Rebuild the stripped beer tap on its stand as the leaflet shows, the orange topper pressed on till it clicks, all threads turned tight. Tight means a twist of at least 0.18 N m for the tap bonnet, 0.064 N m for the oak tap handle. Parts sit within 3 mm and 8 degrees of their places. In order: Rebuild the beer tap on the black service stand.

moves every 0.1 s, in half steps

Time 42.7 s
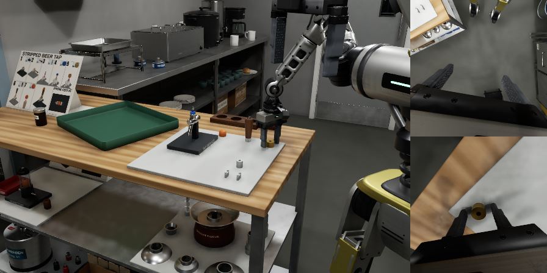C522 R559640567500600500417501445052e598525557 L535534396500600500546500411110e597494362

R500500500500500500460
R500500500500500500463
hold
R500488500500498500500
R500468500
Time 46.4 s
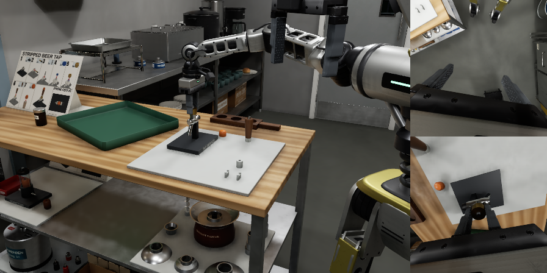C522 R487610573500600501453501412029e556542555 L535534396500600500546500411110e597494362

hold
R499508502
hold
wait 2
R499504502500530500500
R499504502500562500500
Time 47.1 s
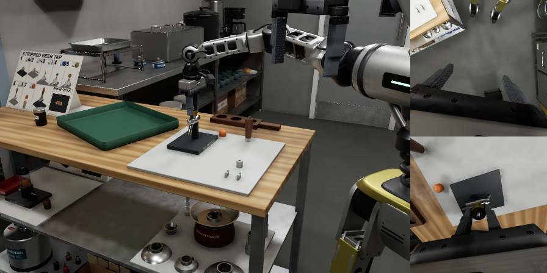C522 R487611573500600501451501413029e555542555 L535534396500600500546500411110e597494362

R500504503500588500500
R500504503500606500500
R500504503500616500500
R500504503500616500500
R500504503500616500500
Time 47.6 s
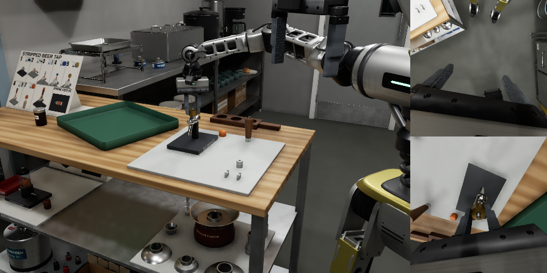C522 R487611573501600500401501486029e555541555 L535534396500600500546500411110e597494362

R500504503500616500500e499506502
R500504503500616500500
R500504503500618500500
R500504503500618500500
R500504503500616500500
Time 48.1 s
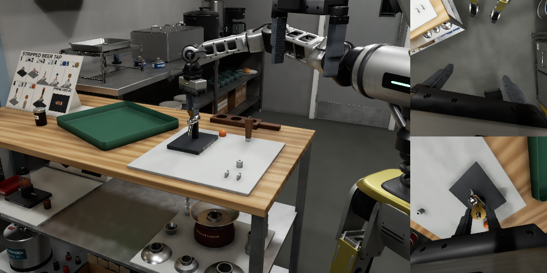C522 R487611573501600500451500587029e555541555 L535534396500600500546500411110e597494362

R502504501500616500500
R502504501500616500500
R502504501500616500500
R502502501500616500500
R502502501500616500500
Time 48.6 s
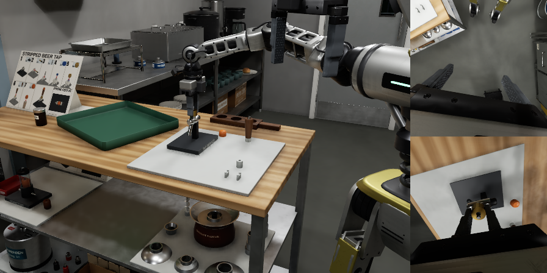C522 R487611573500600500554500584029e555540555 L535534396500600500546500411110e597494362

R502502501500616500500
R500502500500618500500e502504501
R500502500499618502500
R500502500499616502500
R499502502500616500500
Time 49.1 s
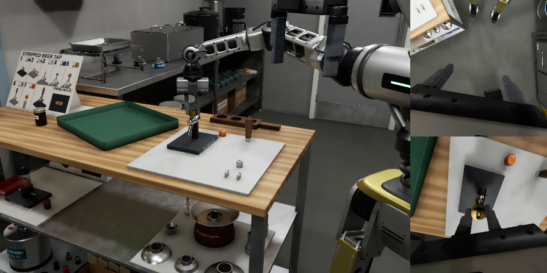C522 R487611572499600500600501490029e555539555 L535534396500600500546500411110e597494362

R499502502500616500500
R499502502499616502500
R499502502499614502500
R499502502500612500500
R499502502500596500500
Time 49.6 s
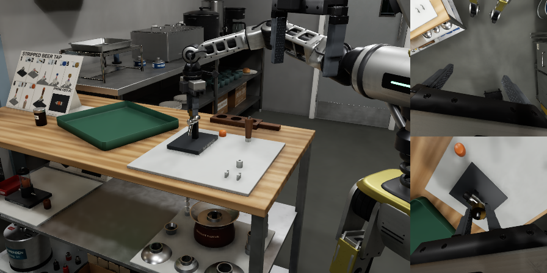C522 R487611573499600501548501412029e555538554 L535534396500600500546500411110e597494362

R499502502500574500500
R499502502500542500500
hold
R499502502500502500500
hold
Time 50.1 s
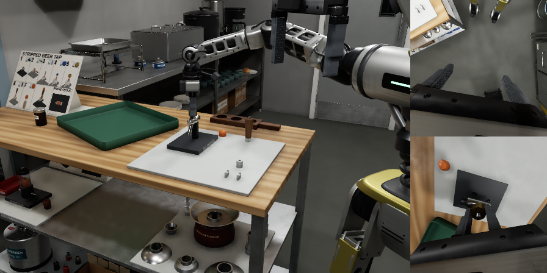C522 R487611573500600501503501400029e554538554 L535534396500600500546500411110e597494362

R499502502500500500514
hold
hold
hold
R501498498500494500500
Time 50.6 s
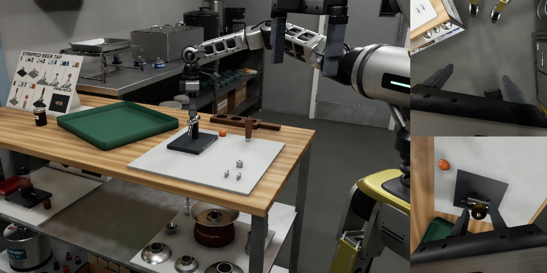C522 R487611573500600501504501400043e554538554 L535534396500600500546500411110e597494362

R503500500500470500500
R502500501498440499500
R500500500498414499500
R500500500500394500500
R500500500500386500500e503508503
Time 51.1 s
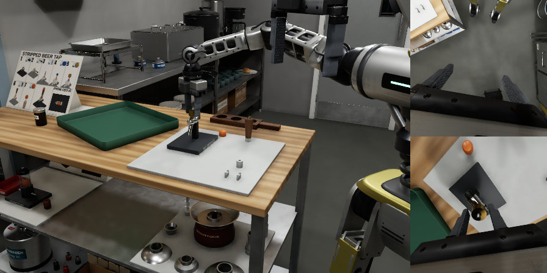C522 R487611573500600500570500428043e554538554 L535534396500600500546500411110e597494362

R500500500500386500500
R500502500500386500500
R500500500500384500500
R500500500500384500500
R500500500500386500500
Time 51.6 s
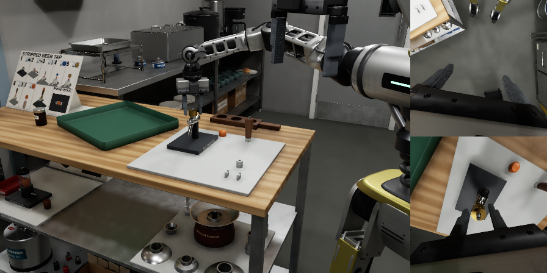C522 R487611573500600500596500529043e555540554 L535534396500600500546500411110e597494362

R500500500500386500500
R500500500500384500500
R500500500500384500500
R500500500499386502500
R500500500499386502500
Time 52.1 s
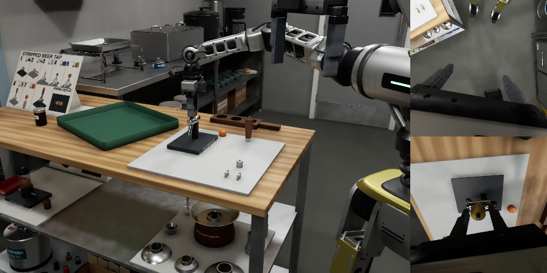C522 R487611573500600500519500598043e555540554 L535534396500600500546500411110e597494362

R500500500500384500500
R500500500500384500500
R500500500500386500500
R500500500502386501500e502508504
R500500500502384501500
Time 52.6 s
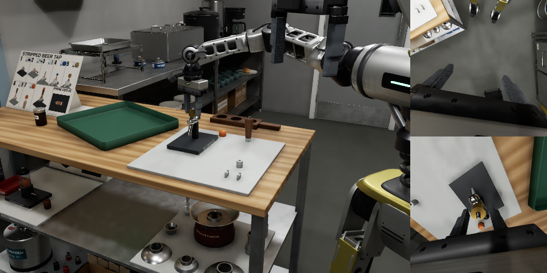C522 R487611573500600500422500562043e555541555 L535534396500600500546500411110e597494362

R498500499500384500500
R502500501500388500500
R500500500500404500500
R500500500500426500500
R500500500500458500500
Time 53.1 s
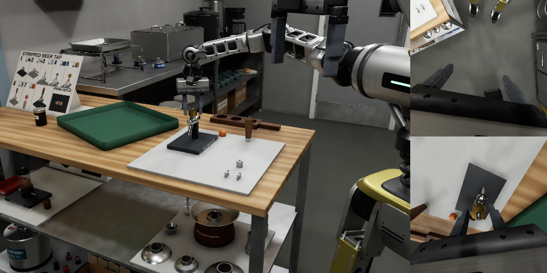C522 R487611573500600500402500480043e556541555 L535534396500600500546500411110e597494362

hold
hold
hold
R500500500500500500460
R500500500500500500460
R500500500500500500460
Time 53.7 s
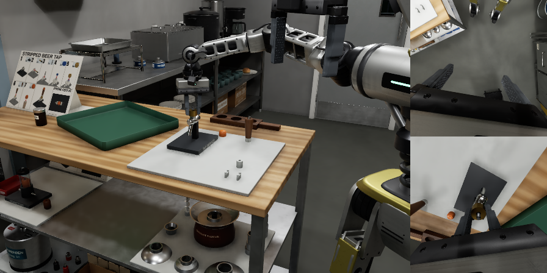C522 R487611573500600500403500478030e556541555 L535534396500600500546500411110e597494362

R500500500500500500490
R500500500500516500490
R500500500500544500490
R500500500500574500500
R500500500500598500500
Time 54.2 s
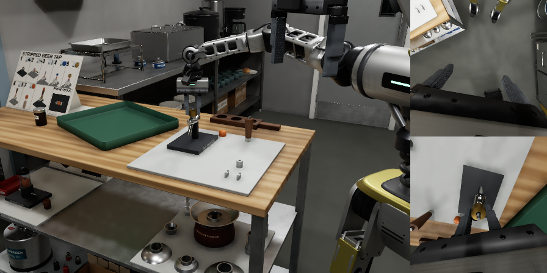C522 R487611573500600500400500509030e556541555 L535534396500600500546500411110e597494362

R500500500498610499500
R500500500498614499500
R500500500500616500500
R499500502500616500500
R499500502500616500500
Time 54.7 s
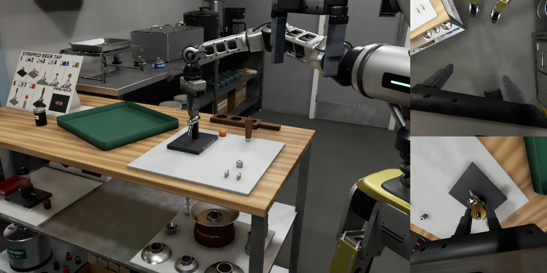C522 R488611573500600500460500592030e555540555 L535534396500600500546500411110e597494362

R499500502500616500500e502506501
R499500502500616500500
R499500502500616500500
R497500503500614500500
R497500503500614500500
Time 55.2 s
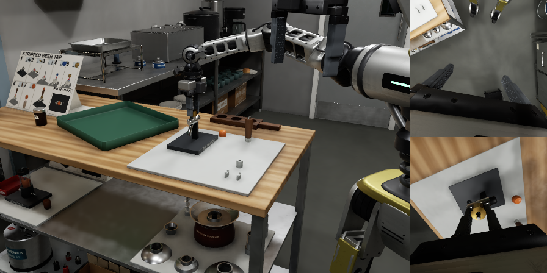C522 R488612572500600500563500578030e555540555 L535534396500600500546500411110e597494362

R497500503500616500500
R499500504500616500500
R499500504500616500500
R499500504500616500500
R499500504500616500500
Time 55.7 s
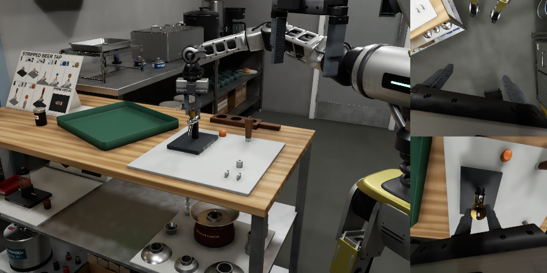C522 R487612572500600499598500479030e555539554 L535534396500600500546500411110e597494362

R500500503501616498500
R502500504501616498500
R502500504500616500500e500504503
R502500504500604500500
R502500504500586500500
